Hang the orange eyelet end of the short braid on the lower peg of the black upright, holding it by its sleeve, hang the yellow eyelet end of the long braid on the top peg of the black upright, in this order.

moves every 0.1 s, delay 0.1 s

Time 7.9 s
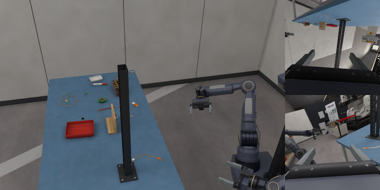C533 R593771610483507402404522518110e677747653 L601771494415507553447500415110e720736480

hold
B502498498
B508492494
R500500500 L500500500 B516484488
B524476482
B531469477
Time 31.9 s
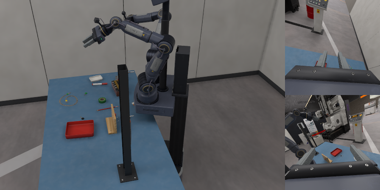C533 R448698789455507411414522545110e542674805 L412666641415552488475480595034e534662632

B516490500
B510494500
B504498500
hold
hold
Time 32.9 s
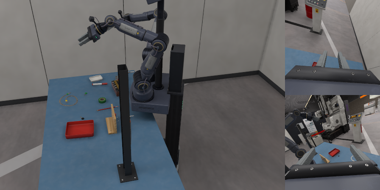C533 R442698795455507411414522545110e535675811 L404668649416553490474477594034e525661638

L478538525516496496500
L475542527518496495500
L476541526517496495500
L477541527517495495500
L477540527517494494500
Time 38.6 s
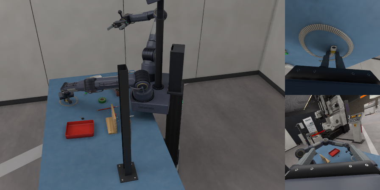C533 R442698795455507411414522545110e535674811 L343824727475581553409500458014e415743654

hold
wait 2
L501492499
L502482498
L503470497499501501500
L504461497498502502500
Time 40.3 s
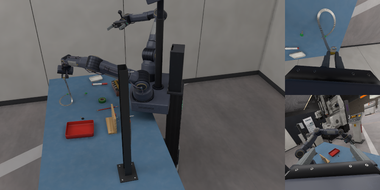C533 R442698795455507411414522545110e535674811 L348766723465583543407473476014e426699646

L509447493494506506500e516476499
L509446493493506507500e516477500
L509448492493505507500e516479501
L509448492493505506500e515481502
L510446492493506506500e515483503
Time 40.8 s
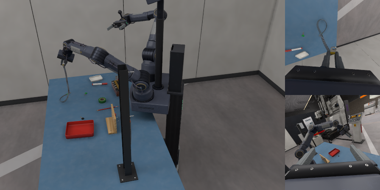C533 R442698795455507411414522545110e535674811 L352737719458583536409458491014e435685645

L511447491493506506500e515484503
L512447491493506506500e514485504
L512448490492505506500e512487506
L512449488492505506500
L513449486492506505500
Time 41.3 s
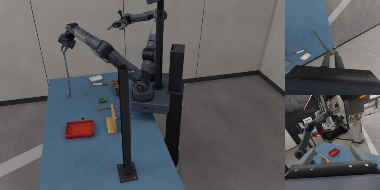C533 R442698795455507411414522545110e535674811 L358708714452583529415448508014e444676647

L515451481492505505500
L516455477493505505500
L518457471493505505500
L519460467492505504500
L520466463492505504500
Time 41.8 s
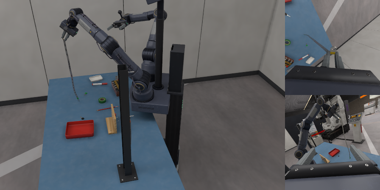C533 R442698795455507411414523545110e535674811 L366682704447582523422443524014e452670647

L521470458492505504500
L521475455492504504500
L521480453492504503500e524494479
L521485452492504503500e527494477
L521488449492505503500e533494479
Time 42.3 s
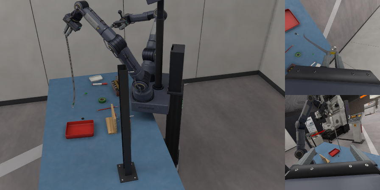C533 R442698795455507411414522545110e535674811 L377666681443581515429442540014e465665638

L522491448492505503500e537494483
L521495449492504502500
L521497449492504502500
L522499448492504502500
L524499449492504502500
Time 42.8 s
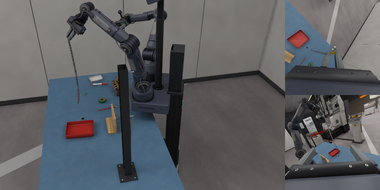C533 R442698794455507411414523545110e535675811 L388663654439579508436446555014e485661630

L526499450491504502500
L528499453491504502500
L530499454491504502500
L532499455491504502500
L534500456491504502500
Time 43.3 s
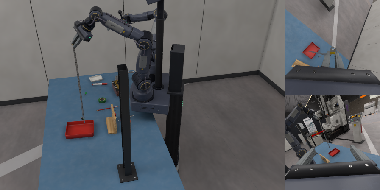C533 R442698795455507411414522545110e535675811 L402662627436577500443453568014e506658637

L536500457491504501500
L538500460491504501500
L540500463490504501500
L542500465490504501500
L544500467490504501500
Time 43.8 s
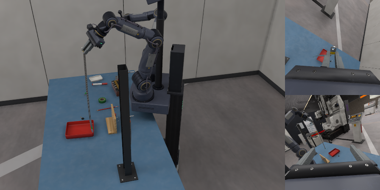C533 R442698794455507411414522545110e535675811 L422663605433574492451464579014e519658644

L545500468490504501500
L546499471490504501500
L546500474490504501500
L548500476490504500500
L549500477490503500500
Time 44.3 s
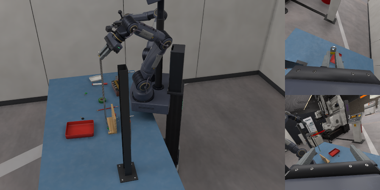C533 R442698794455507411414522545110e535675811 L447663588430570484458479588014e532662647

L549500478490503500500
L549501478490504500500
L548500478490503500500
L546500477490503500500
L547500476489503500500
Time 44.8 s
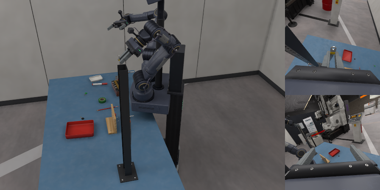C533 R442698794455507411414522545110e535675811 L474663576429566476465496594014e545669647

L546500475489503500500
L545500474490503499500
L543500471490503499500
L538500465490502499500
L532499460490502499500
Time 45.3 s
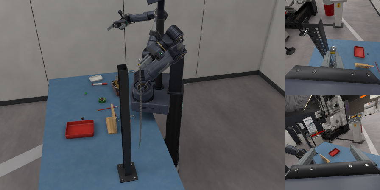C533 R442698794455507411414522545110e535675811 L500663562427561468472515595014e553677640

L517499459491502499500
L502499459492502499500
L488499468495501499500
L481499477497500500500
L480498486498499500500
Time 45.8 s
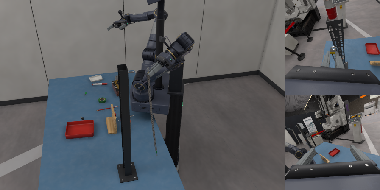C533 R442698794455507411414522545110e535675811 L507663541426557463476529593014e547680622

L483498493
L488499498
L492499499
hold
hold
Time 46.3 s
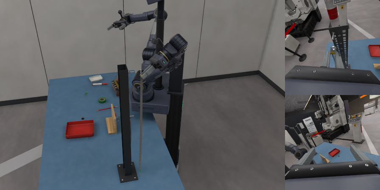C533 R442698794455507411414522545110e535675811 L500663537427556462475531592014e544680620

hold
hold
hold
L499500501
hold
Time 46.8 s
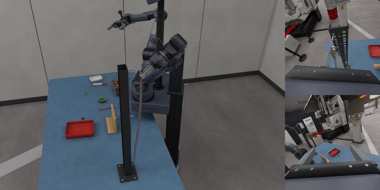C533 R442698794455507411414522545110e535675811 L499663537427556462475531592014e544680620

hold
hold
hold
hold
hold
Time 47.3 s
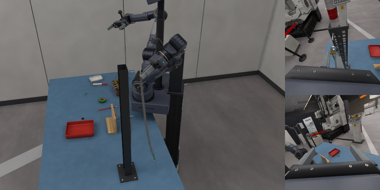C533 R442698794455507411414522545110e535675811 L499663537427556462475531592014e544680620

hold
hold
hold
hold
hold
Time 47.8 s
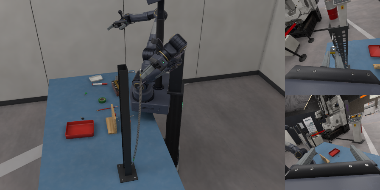C533 R442698794455507411414522545110e535675811 L499663537427556462475531592014e544680620

L493501496
L487501493
L487500494
L491500497
L492499499
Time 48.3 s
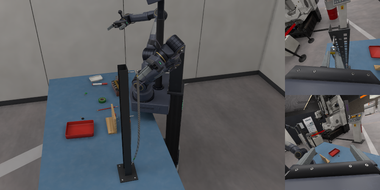C533 R442698794455507411414522545110e535675811 L495663535427556462476531592014e542680618

L492499499
L491500498
L491500498
L491499498
L492499498
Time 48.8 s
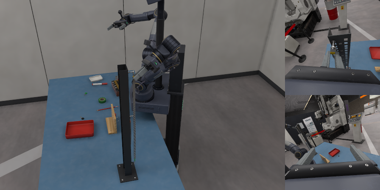C533 R442698794455507411414522545110e535675811 L491663534427556462475531592014e540679617

L494500498
L496500499
hold
hold
hold
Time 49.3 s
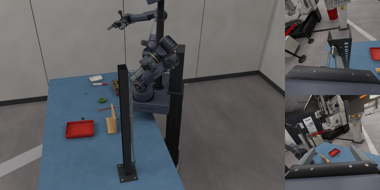C533 R442698794455507411414522545110e535675811 L488663533427556462475531592014e539679616

hold
hold
hold
hold
hold
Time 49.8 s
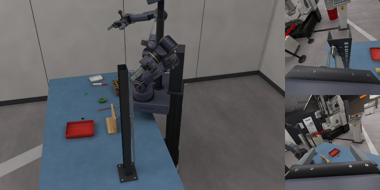C533 R442698794455507411414522545110e535675811 L488663533427556462475531592014e539679616

hold
hold
hold
hold
hold
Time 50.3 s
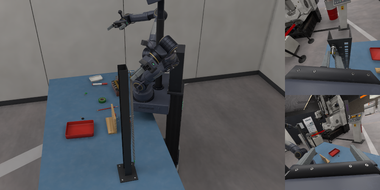C533 R442698794455507411414522545110e535675811 L488663533427556462475531592014e539679616

hold
L500500500500500500520
hold
hold
hold
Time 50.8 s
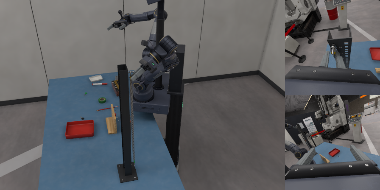C533 R442698794455507411414522545110e535675811 L488663533427556462475531592026e539679616

hold
L504499501
L510499503
L519500505
L527500508500500500526
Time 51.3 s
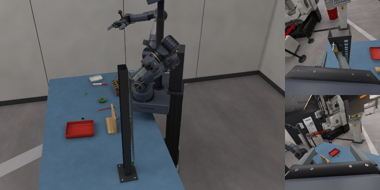C533 R442698794455507411414522545110e535675811 L491663534427556462475531592034e540679617

L534501512
L539503517
L539506522
L537508525
L530508523
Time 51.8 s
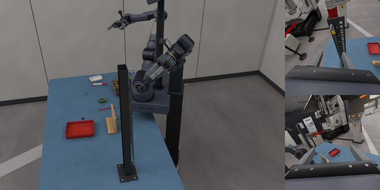C533 R442698794455507411414522545110e535675811 L511665543427556461475531592060e550681625

L522507519
L515505514
L509503508
L504502504
hold
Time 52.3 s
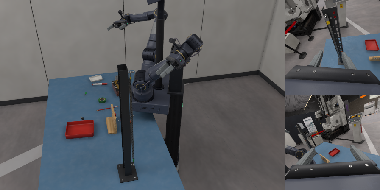C533 R442698794455507411414522545110e535675811 L521668551427556461475531592060e558684634

hold
hold
hold
hold
L499500499
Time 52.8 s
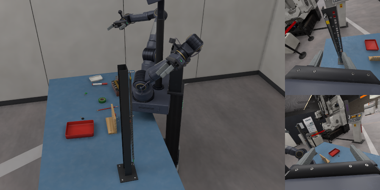C533 R442698794455507411414522545110e535675811 L521668551427556462475531592060e558684634

hold
hold
hold
hold
hold
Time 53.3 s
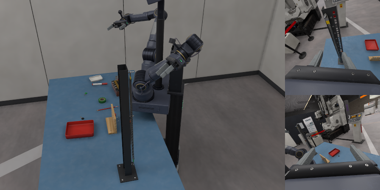C533 R442698794455507411414522545110e535675811 L521668551427556462475531592060e558684634

hold
hold
hold
hold
hold
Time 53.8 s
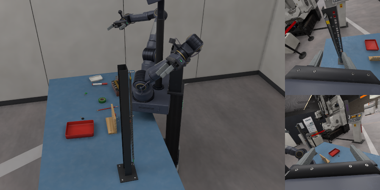C533 R442698794455507411414522545110e535675811 L521668551427556462475531592060e558684634

done
